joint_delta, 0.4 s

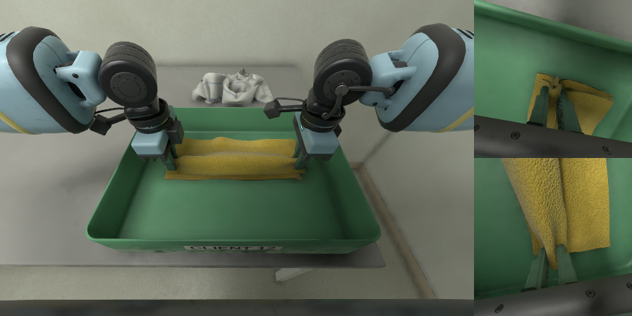R joints 133 38 -94 112 -84 88 -17, 482 -146 41, 1 1 -100, 100 0 1, 14. L joints 133 39 -94 112 96 -89 -17, 482 153 38, 0 0 -100, 100 0 0, 14. Torso joints 279. Base. Head 0 52. Camera 228 0 373, 62 0 -78, 0 -100 0

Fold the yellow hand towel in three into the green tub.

R503513488549498488535494 L505513487549500512534493 B500500500 E500500
